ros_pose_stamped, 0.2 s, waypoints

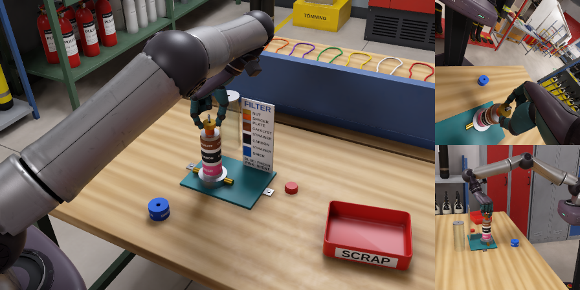R 604 112 179, 0 0 -100, -78 62 0, 13, tips 15 27 124, 16 66 126, 7 45 63, -10 43 56, -22 42 51. Base. Camera -23 -532 762, 58 57 -59, 68 -73 -5
pose: {position: {x: 0.6041, y: 0.1124, z: 0.1788}, orientation: {x: -0.434, y: 0.901, z: 0.000, w: 0.001}}
gripper: {position: 0.0130}
thumb: {thumb_x: 0.0153, thumb_y: 0.0273, thumb_z: 0.1242}
index: {index_x: 0.0162, index_y: 0.0658, index_z: 0.1256}
middle: {middle_x: 0.0068, middle_y: 0.0449, middle_z: 0.0625}
ring: {ring_x: -0.0103, ring_y: 0.0432, ring_z: 0.0561}
little: {little_x: -0.0219, little_y: 0.0417, little_z: 0.0511}
base: {forward: 0.0000, left: 0.0000, turn_left: 0.000}

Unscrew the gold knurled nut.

pose: {position: {x: 0.6049, y: 0.1123, z: 0.1782}, orientation: {x: -0.198, y: 0.980, z: 0.000, w: 0.000}}
gripper: {position: 0.0176}
thumb: {thumb_x: 0.0153, thumb_y: 0.0232, thumb_z: 0.1241}
index: {index_x: 0.0163, index_y: 0.0693, index_z: 0.1255}
middle: {middle_x: 0.0068, middle_y: 0.0444, middle_z: 0.0628}
ring: {ring_x: -0.0106, ring_y: 0.0428, ring_z: 0.0556}
little: {little_x: -0.0212, little_y: 0.0410, little_z: 0.0513}
